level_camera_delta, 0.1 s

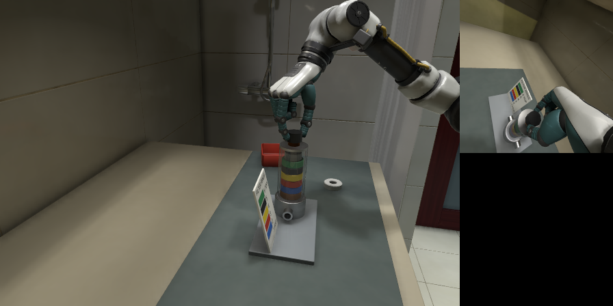R 127 209 642, 6 99 -10, -89 0 -46, 13, tips 16 26 124, 15 66 125, 7 44 65, -10 41 57, -22 41 52. Base. Camera 410, 0 37 93, 100 1 0

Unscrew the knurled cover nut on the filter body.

R501500501499449500487t501509498i502489497m500500498r500500499l500501499 B500500500
